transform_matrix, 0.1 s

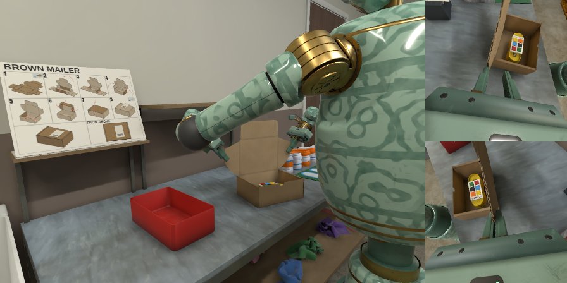R 561 -174 173, 5 66 -75, 100 -4 3, 2. L 554 178 185, 9 -66 -75, -100 -4 -8, 30. Base. Camera -324 652 422, 89 -43 -17, -44 -90 -2
right matrix: 0.013 0.999 0.046 0.561 0.746 -0.040 0.665 -0.174 0.666 0.025 -0.746 0.173; gripper: 0.002
left matrix: -0.020 -0.996 0.086 0.554 -0.753 -0.041 -0.657 0.178 0.658 -0.078 -0.749 0.185; gripper: 0.030
base: 0.000 0.000 0.000

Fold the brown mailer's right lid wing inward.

right matrix: -0.016 0.998 0.065 0.557 0.744 -0.032 0.667 -0.169 0.668 0.059 -0.742 0.173; gripper: 0.000
left matrix: -0.023 -0.996 0.085 0.554 -0.742 -0.040 -0.669 0.161 0.670 -0.078 -0.738 0.171; gripper: 0.017
base: 0.000 0.000 0.001
